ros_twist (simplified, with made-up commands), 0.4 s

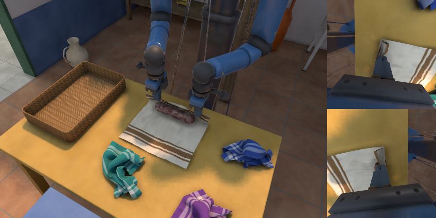R 335 -90 76, -10 0 -100, -100 -1 10, 2. L 334 102 75, -10 0 -99, 99 1 -10, 2. Base. Camera 1006 291 810, -61 -32 -72, -48 88 2

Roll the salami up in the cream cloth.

right_twist: {linear: {x: 0.059, y: 0.001, z: -0.005}, angular: {x: 0.00, y: 0.14, z: 0.00}}
right_gripper: {position: 0.001}
left_twist: {linear: {x: 0.057, y: 0.001, z: -0.006}, angular: {x: 0.00, y: 0.14, z: 0.00}}
left_gripper: {position: 0.000}
cmd_vel: {linear: {x: 0.000, y: 0.000}, angular: {z: 0.000}}
